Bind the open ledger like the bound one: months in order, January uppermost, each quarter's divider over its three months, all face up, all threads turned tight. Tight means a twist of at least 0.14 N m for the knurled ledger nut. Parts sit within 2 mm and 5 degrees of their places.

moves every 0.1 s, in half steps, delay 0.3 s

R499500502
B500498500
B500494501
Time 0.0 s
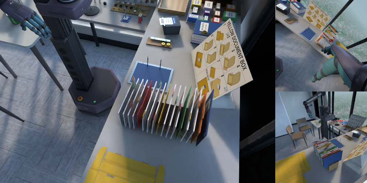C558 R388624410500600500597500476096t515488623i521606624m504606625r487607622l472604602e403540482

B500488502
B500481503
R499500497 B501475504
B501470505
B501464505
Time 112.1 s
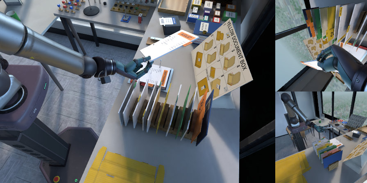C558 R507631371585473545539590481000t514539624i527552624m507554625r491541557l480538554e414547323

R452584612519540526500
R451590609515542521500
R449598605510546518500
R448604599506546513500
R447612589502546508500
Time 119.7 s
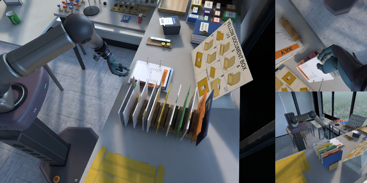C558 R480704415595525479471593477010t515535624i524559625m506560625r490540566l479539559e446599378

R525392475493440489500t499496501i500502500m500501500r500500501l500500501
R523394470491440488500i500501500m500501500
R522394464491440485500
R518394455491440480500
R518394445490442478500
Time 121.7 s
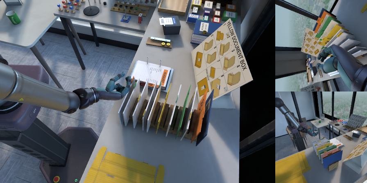C558 R483646357546494589577552464010t515534624i523559625m506559625r490540566l478539560e413556298

R458586408459496460500
R463604427465500469500
R469616448473500476500
R477618476482500484500
R487608499
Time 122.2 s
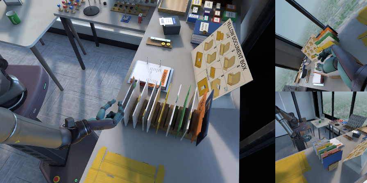C558 R474659335539506592591515461010t515534624i523559625m506559625r490540566l478539560e414570282

R495584516
R501560522
R501534517
hold
hold
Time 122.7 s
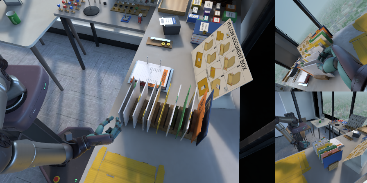C558 R471679329540513591592500460010t515534624i523559625m506559625r490540566l478539560e419593272

R498500503
hold
hold
hold
hold
R498500503
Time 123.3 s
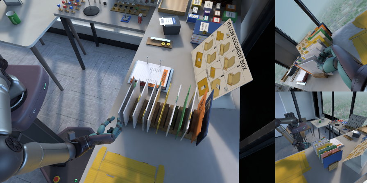C558 R471685331540514591592499460010t515534624i523559625m506559625r490540566l478539560e421598271

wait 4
R501500510500502500500
R505502519
R508502529
R509502531
R510500530
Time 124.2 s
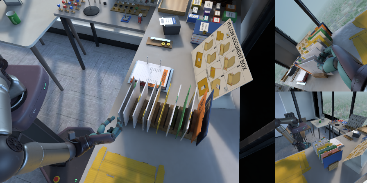C558 R471686332540514591592499460010t515534624i523559625m506559625r490540566l478539560e422598271

R508500526
R505498519
R501498510
hold
hold
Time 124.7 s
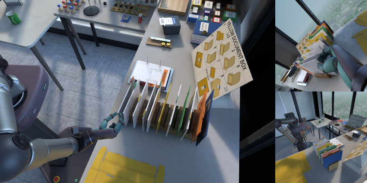C558 R473686337540514590591499459010t515534624i523559625m506559625r490540566l478539560e424600273

Rt500504500i500496500m500496500
R499500502
Rt500504500i500495500m500496500
Rt500504500i500495500m500501500
Rt500499500i500495500m500501500
Rt501507497i499497498m500496498r500500499l501500499
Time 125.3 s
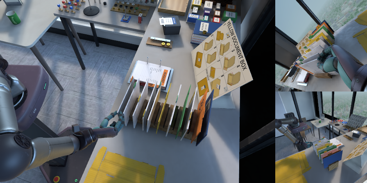C558 R474686338540514590591499459004t515537624i523557625m506556625r490540566l478539560e425600273

Rt503522490i497490495m499489495r500500497l501500498
Rt505535482i496484492m499483491l501500497
Rt505536480i496482491m499483490r500500497
Rr500500497l501500497
Rm500483490r500500497
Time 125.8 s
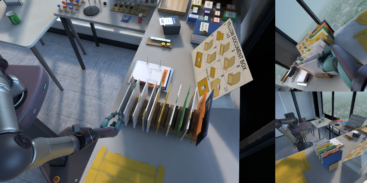C558 R474686338540514590591499459000t515539624i523554625m506555624r490540565l479539559e425601273

Ri495482491r500500497l500500498
Rr500500497l500500498
hold
Rr500501498l500501498
Rl501499501
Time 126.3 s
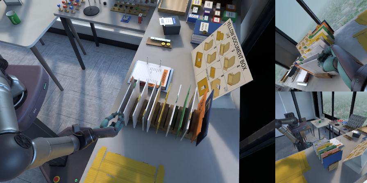C558 R474686338541514590591499459000t515540623i524554625m505555624r490540560l479539555e425601273

Ri498481490
hold
hold
Rt506534481
hold
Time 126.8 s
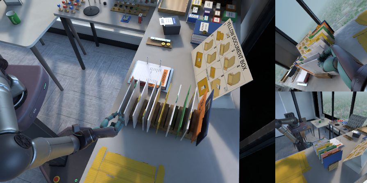C558 R474686338541514590591499459000t514541623i521554625m505555624r490541558l479538554e425601273

hold
hold
hold
hold
hold
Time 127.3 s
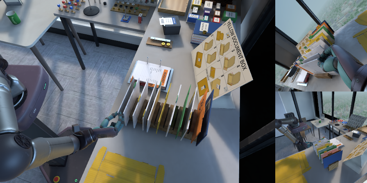C558 R474686338541514590591499459000t514541623i521554625m505555624r490541558l479538554e425601273

R496494495
R493486489
R491466485
R490442482
R491416488
R495394492
R497376498
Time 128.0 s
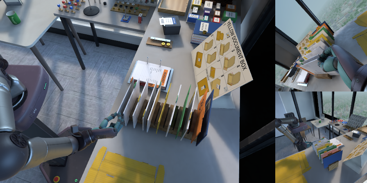C558 R473683336541514590591499459000t514541623i521554625m505555624r490541558l479538554e424598273

R496364500
R496360502502500501500
R500362504505500503500
R503376507514500508500
R507392511522500514500
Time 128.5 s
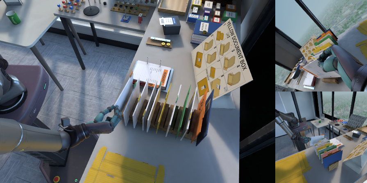C558 R473661335541515590591499459000t514540623i520554625m505554624r490541558l479538554e415576279

R511412516530500521500
R514430523535500527500
R518446532538500530500
R520458540538502533500
R522468549538504533500
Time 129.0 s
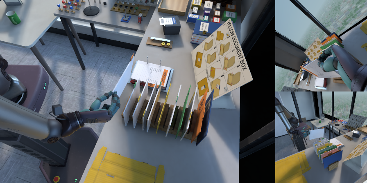C558 R474638337540507592591512460000t514540623i520554625m505554623r490541558l479538554e401552294

R523476554538506533500
R521486560537508535500
R521492565534508535500
R521500569533510537500
R521506572532512536500
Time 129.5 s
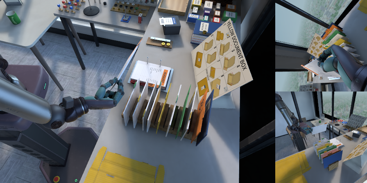C558 R479630346542492591584542465000t514540623i520554625m505554623r490541558l479538554e397545304

R521514576532514536500
R520518578531516538500
R519522580529520537500
R518526582526522537500
R517532583525524536500
